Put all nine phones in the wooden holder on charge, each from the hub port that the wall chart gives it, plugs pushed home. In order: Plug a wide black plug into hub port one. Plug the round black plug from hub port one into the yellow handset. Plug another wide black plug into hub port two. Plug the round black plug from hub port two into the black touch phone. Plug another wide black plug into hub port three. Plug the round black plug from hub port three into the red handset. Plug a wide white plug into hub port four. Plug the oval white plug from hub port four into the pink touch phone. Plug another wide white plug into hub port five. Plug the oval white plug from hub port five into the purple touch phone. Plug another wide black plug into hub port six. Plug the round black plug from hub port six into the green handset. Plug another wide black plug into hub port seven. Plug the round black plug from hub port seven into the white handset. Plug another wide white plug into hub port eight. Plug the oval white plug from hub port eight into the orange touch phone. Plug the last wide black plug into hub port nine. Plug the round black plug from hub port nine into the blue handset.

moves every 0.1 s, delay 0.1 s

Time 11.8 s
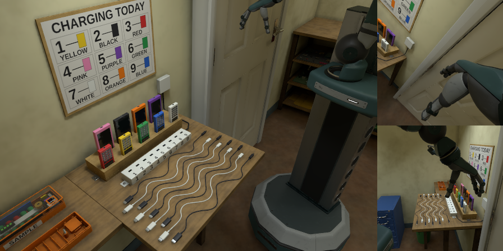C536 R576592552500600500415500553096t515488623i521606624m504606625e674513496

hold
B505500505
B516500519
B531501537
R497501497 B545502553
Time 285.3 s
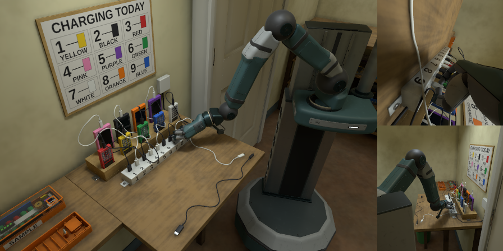C536 R491675476422543545449497414004t517533607i518558609m506545563e581569484

hold
R501508502
hold
hold
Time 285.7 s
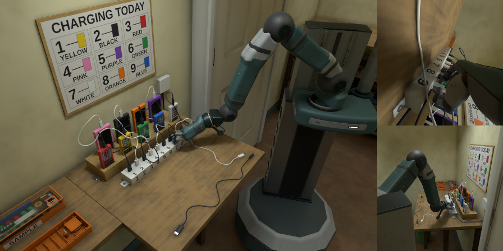C536 R491677476422543545449497414003t516534606i518559610m506545563e580571484

R501503501t504520488
R501501501t504514493i504485489m500499502
Rt502503499i501497495m500500506
Rt502494501i500507498m500499510
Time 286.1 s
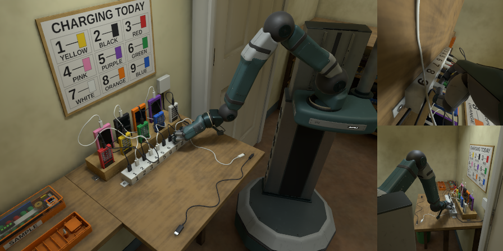C536 R491677476422543545449498414003t516534606i518559610m506545563e580570484

R501501501t501492502i499508498m500499509
Rt501491502i499508499
Rt500496500i499504500m500500502
Rt500500499i500500501
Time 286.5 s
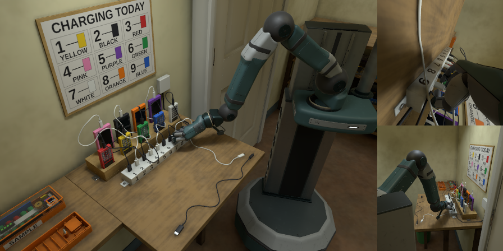C536 R491677477422543545449498414014t517526608i517567607m506543574e580570485

hold
R502499498i500499500
R512493491500498500500
R524486485501496499500
R533484492507495493500
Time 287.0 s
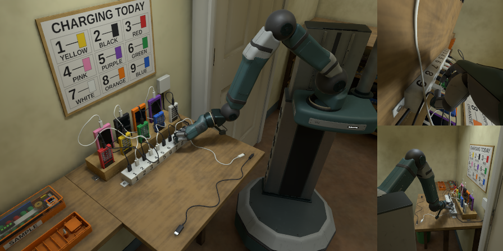C536 R494675474421544544451498413013t517527607i517567608m506543574e581569484

R536488506514494486500
R534494517518494481500
R532499524519494478500
R530501527518494477500
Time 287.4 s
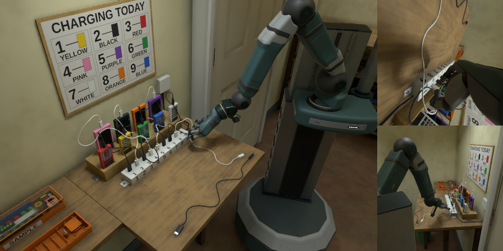C536 R509671477427550547461525412013t517527607i517567608m506543574e594557485

R530501529517493477500
R531501529516492476500
R531501530514491475500
R530501531513490474500
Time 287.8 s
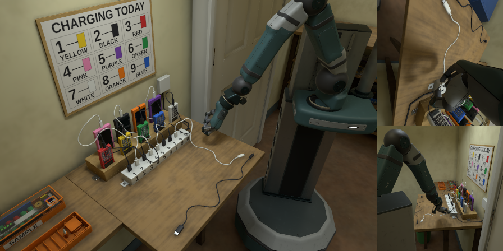C536 R520672487438559552480552417013t517527607i517567608m506543574e604550490

R530501532511490473500
R531501532508490473500
R532501533506490472500
R531501533503490472500
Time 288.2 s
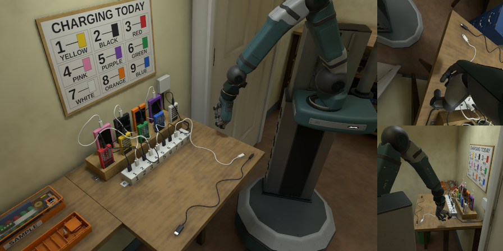C536 R536673501456572554519566427013t517527607i517567608m506543574e607548494

R531501534501490472500
R532501534498491472500
R532501533495491472500
R531502531492492472500
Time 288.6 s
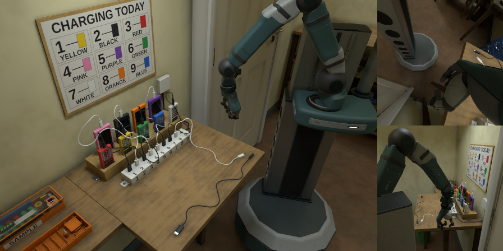C536 R551674515480585548554551433013t517527607i517567608m506543574e604550499

R530502530489494473500
R527502527488496476500
R524502523488498480500
R518502517490499485500
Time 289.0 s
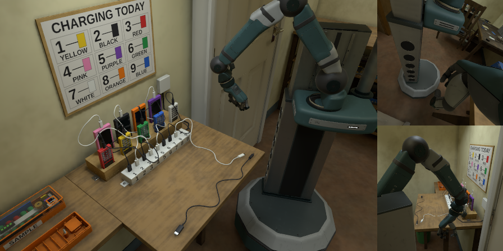C536 R564675527508594533572517433013t517527607i517567608m506543574e596556509

R513501512492500490500
R507501505496500494500
hold
hold
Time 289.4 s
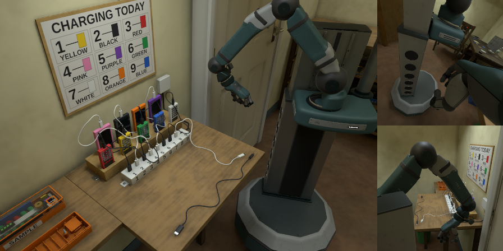C536 R569676531520595523573501432013t517527607i517567608m506543574e592561515

hold
hold
B505500500
B515500500
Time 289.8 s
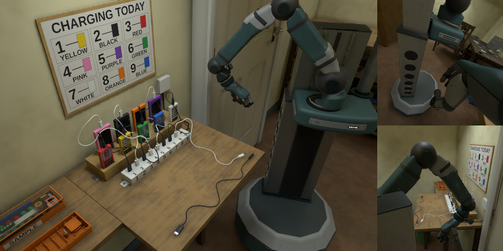C536 R569676531520595524573501432013t517527607i517567608m506543574e591561515

B527500501
B538500501
B547500501
B555500502
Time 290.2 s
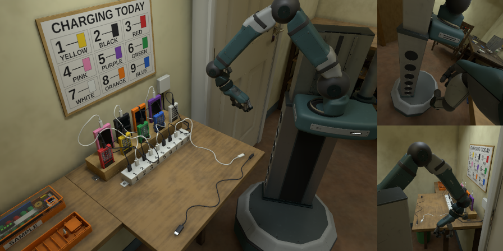C536 R566676519520595524574501432013t517527607i517567608m506543574e589561505

B561500502
B566500502
B568500502
B569500502
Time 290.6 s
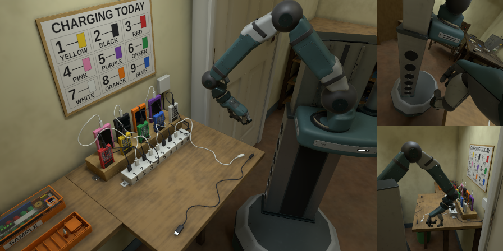C536 R560676493520595524574501433013t517527607i517567608m506543574e583561480

B568500502
B565500502
B560500502
R500500501 B553500502
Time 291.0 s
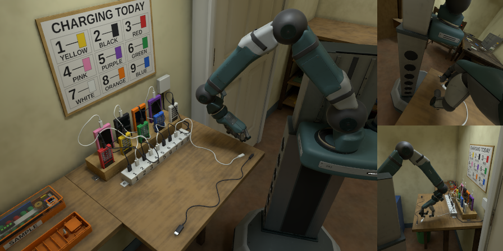C536 R554676465520595524574501433013t517527607i517567608m506543574e577561452

B545500502
B535500501
B523500500
B512500500
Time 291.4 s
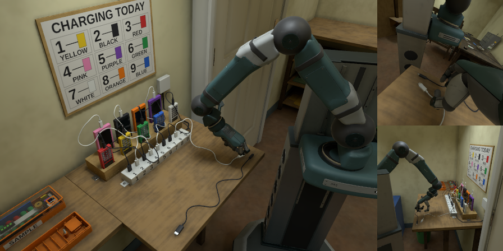C536 R550676447520595524575501433013t517527607i517567608m506543574e573561433

hold
hold
hold
hold
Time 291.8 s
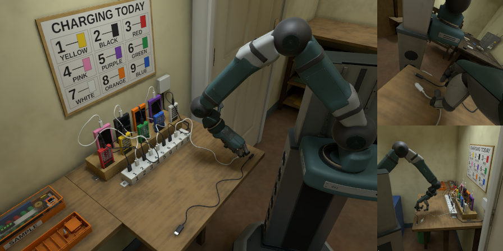C536 R550676446520595524575501433013t517527607i517567608m506543574e572561430

R501501501
R506510508499502500500
R511518516498504501500
R512521518498505501500
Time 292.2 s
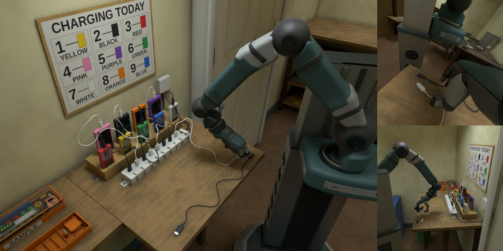C536 R551678448520595523573501432013t517527607i517567608m506543574e572562431

R511520516498504501500
R508517511499503501500
R506513507500503500500
R503510504
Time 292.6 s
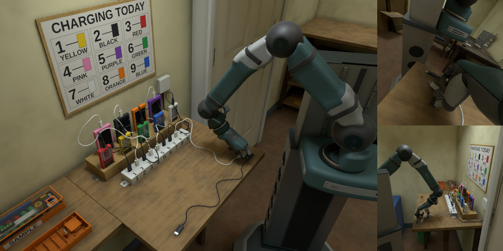C536 R556686454520596519569500428013t517527607i517567608m506543574e571566438

R502509502
R501507500500500501500
R500505500
R500503500500500500500
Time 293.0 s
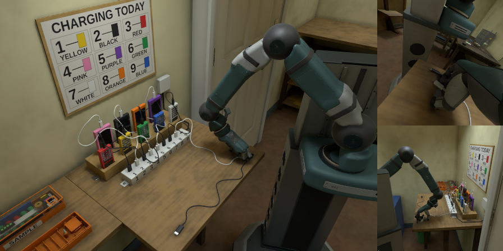C536 R556690455520596519568500427013t517527606i517567608m506543574e569568440

R500502500
hold
hold
Rt500504500i501495500
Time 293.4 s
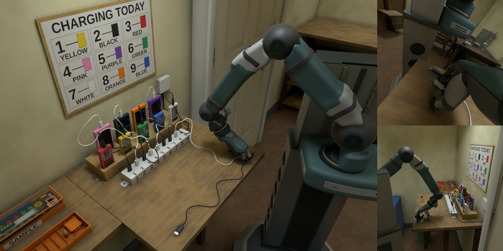C536 R556690455520596519568500427013t518528606i517567607m506543574e569568440

hold
hold
Ri500495501
Rt500502501
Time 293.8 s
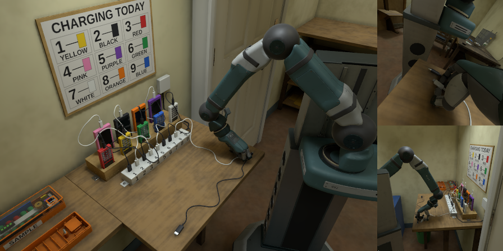C536 R556690455520596519568500427007t518531606i518563607m506543574e569568441

Rt499498501i500495500
Rt500501499i501497498
Rt501510495i502490494m500500498
Rt502517492i503485491m500500497
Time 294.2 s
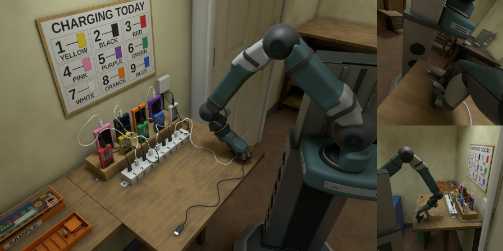C536 R557690455520596519568500427004t518532605i519558607m506543574e569568441

Rt502518491i503484491m500500497
Ri503483490m500500497
Rt502518490m500500497
Rt502517490i503483490m500500497
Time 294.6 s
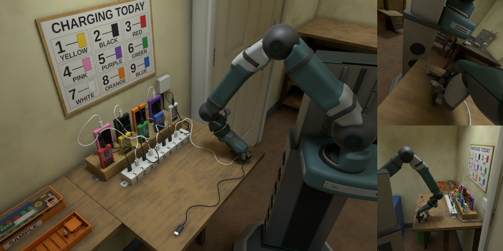C536 R556690455520596519568500427000t518535606i519557607m507543571e569568441

Rt502516491i503484491m500500497
Rt501514492i502485491m500500497
Rt501513493i502486492m500500497
Rt501512494i502488493m500500497
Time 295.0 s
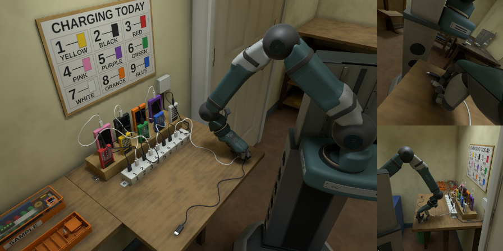C536 R556690455520596519568500427000t518536606i519557608m507544566e569568441

Rt501510495i501489494
Rm500501498
Rt501509496i497491495
Rt501508496i498491495m500501499
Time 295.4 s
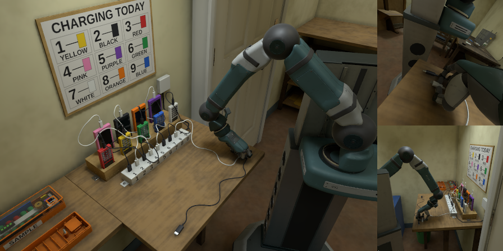C536 R557690455520596519568500427000t517536606i522556608m507544563e569568441

hold
Rt501507496
Ri501492496
Rt501507497
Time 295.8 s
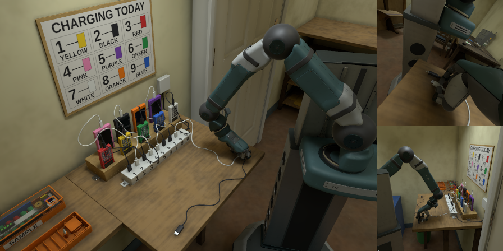C536 R557690455520596519568500427000t517535606i519556608m507545563e569568441

R499499499
R499493499t501507497
R500485499t501506498i501494497
R500478500t501503499i501496498
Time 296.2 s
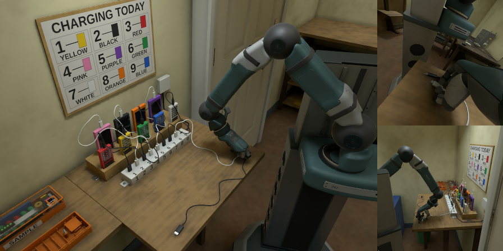C536 R556688455520596519568500427000t517535606i519556608m507545563e570567440

R493474496504500503500i501497499m500500501
R481474489509499509500m500500502
R470475481514500515500t500503499m500499503
R462477476516502521500
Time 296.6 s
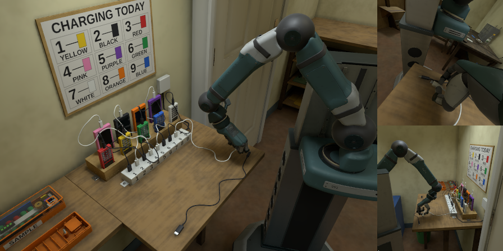C536 R553679453514596525568509427001t518535606i519556609m507545564e576560434

R457479474516504525500i500496498
R455480474513505527500t500504498
R454480475510507528500i500495497m500501499
R455481477507508529500i501495497
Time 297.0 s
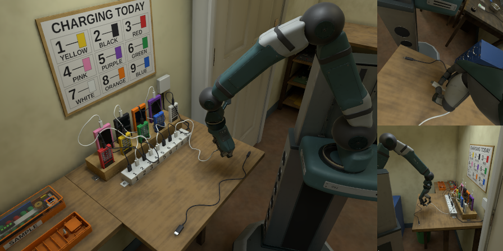C536 R534669442485588546555546431000t518535607i519556609m507544566e585550421

R457482478504509528500t501505498m500501498
R461483479502509526500
R468486481500507522500m500500498
R476490485499505516500
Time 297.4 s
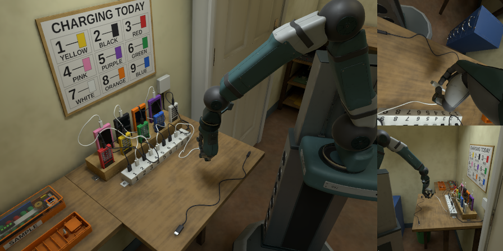C536 R513660433458571556520568429001t518535606i519556608m507545564e593546415

R484494490499503510500
hold
R498500498500500502500t500503498i500497498m500500501
Rt500502499m500500503
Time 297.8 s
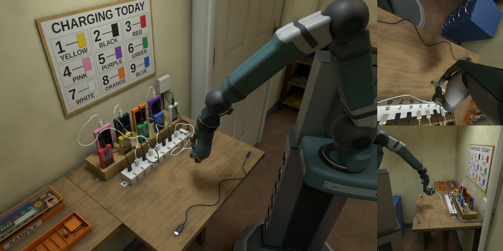C536 R507658429452566557509569428001t518535607i519556608m507545563e594545414

Rm500499504
hold
Rt500503499
B495500500
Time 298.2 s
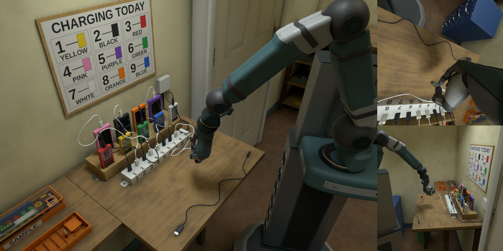C536 R507658429451566557509569428000t518535606i518556608m507544567e594545414

B484500500
B471500501
B460500501
B450500500
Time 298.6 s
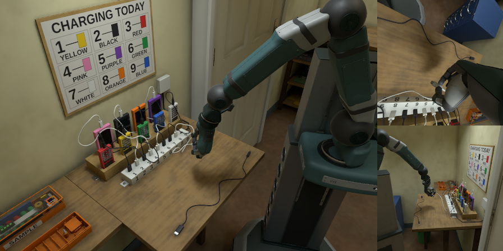C536 R509658437451566557509569428000t517535606i518556608m507544567e596545420

B442500500
B437500500
B435500500
B434500500
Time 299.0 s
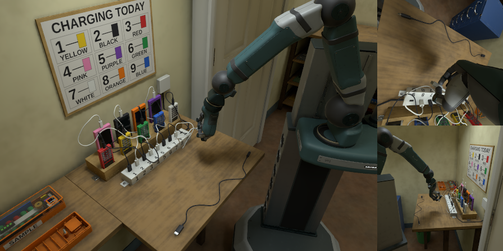C536 R514658461451566557509569428000t517535606i518556608m507544567e601545442

B436500501
B440500501
B448500501
B457500500
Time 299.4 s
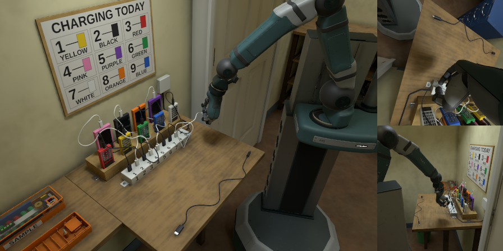C536 R520658487451566557509569428000t517535606i518556608m507544567e606545469

B468500500
B479500500
hold
hold
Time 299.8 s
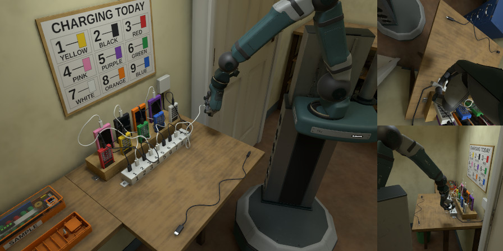C536 R522658499451566557509569428000t517535606i518556608m507544567e609545483

hold
hold
hold
hold
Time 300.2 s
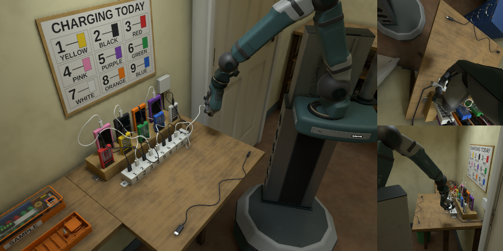C536 R522658498451566557509569428000t517535606i518556608m507544567e609545483

R498499498500500501500
R489494492499503508500
R478488485497505515500
R466483481495508521500t501504498
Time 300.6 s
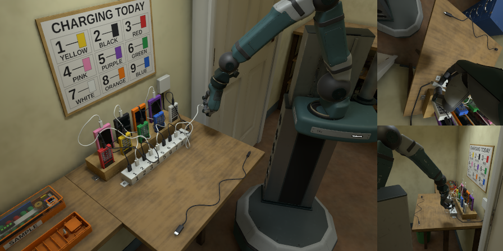C536 R519656496448563557502568427000t517535606i518556608m507544567e610545483

R457480480492509525500i501496498m500501499
R451479481490509527500t501505498i501495498m500501498
R447479484489509527500
R445478485488509527500t501506497i501494497m500500498
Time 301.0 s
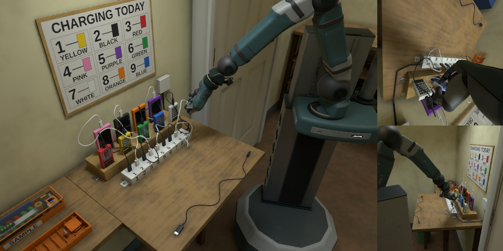C536 R500647489436549559470554422001t518535606i519556608m507545565e608546481

R444479486487508526500m500500498
R443480489486507525500
R443481493486506524500i501495497
R445484497488505522500t500505498
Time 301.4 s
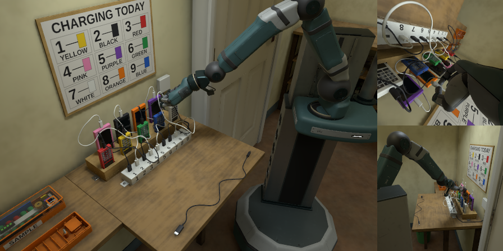C536 R476638485427536558447524419001t518535606i519556608m507545563e597551480

R450488500489504519500
R461496503493503514500
R472503505496502509500
R482507506
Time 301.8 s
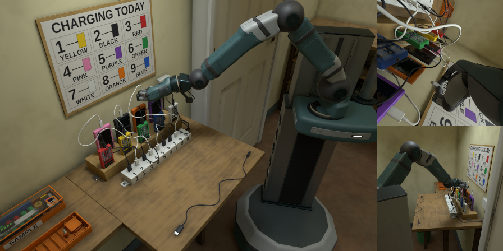C536 R457634486423527558439500420001t518535607i519556608m507545563e584561480

R489508505499501502500
R495505503t501504498i501496498
R498501501500500500500t500503499i500497499m500500502
R500500500m500500503
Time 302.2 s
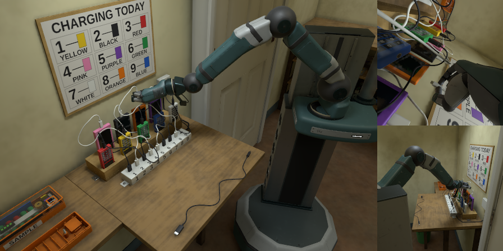C536 R453637488423526559438497421001t518535606i519556608m507545563e579566481

Rm500499504
Ri501497498
hold
hold
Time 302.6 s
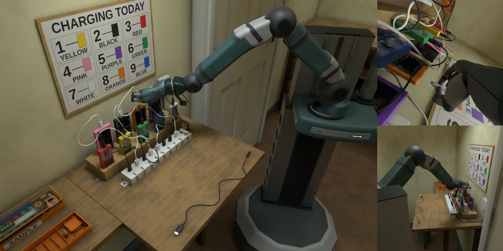C536 R453637488423526559438497421000t517535607i519556609m507544567e579566481

hold
hold
hold
hold
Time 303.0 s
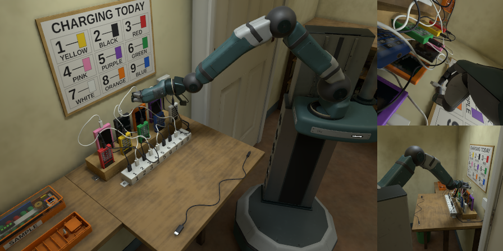C536 R453637488423526559438497421000t517535607i519556609m507544567e579566481

R502505495499500499500
R503509491498499499500t501505498i501495497m500500501
R502510493498499499500t501508496i501492495m500501500
R501508498t502510495i502490494m500501498
R500505500m500500497
